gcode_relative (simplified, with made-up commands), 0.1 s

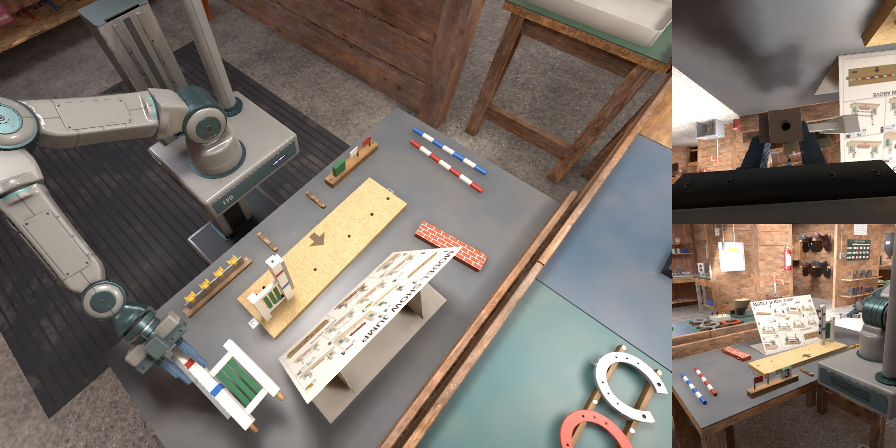R 514 -392 911, 79 8 -60, -3 100 9, 31. Base. Camera 813 -242 1686, -36 34 -87, 73 69 -3

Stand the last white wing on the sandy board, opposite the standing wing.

G91 G1 X-0.7 Y7.3 Z21.6 A0.6 B1.7 C0.0 S0.4
